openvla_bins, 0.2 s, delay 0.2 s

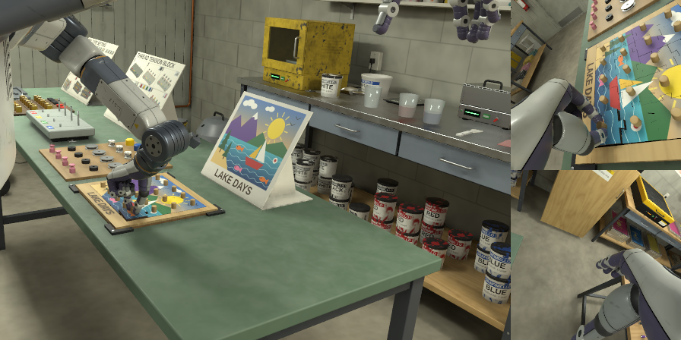R 204 -171 606, -7 95 31, 96 -1 27, 96, tips 15 -12 123, 21 106 124, 4 106 125, -13 107 122, -28 104 102. L -274 82 1127, -13 91 39, 79 33 -51, 1, tips 15 -36 124, 16 -58 125, 7 -45 63, -10 -43 57, -22 -42 51. Camera 478, 7 -95 -31

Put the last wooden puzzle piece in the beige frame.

128 128 128 128 128 128 255 128 128 128 128 128 128 128 128 128 128 128 128 128 128 128 128 128 128 128 128 128 0 128 130 128 128 127 128 128 129 130 128 129 129 128 128 129
